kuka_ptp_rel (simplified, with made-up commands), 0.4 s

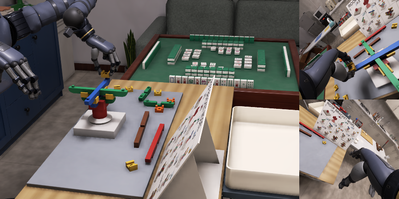R joints 92 77 -51 123 87 -98 43, 424 -334 329, 0 0 -100, 100 0 0, 96, tips 15 -12 123, 21 106 124, 4 106 125, -13 107 122, -28 104 102. L joints 111 54 -101 135 64 -82 86, 459 173 196, 4 0 -100, -100 -6 -4, 26, tips 15 -27 124, 23 -67 125, 6 -67 125, -10 -43 56, -22 -42 51. Torso joints 610. Camera 1033 -1199 743, -26 87 -41, 96 28 -2

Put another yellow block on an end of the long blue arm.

R: PTP_REL {A1 -0.06, A2 0.08, A3 -0.02, A4 -0.06, A5 0.00, A6 0.10, A7 -0.10}
L: PTP_REL {A1 -1.37, A2 1.26, A3 -0.26, A4 0.09, A5 -1.23, A6 2.46, A7 -1.31}
L: GRIP(11.2)
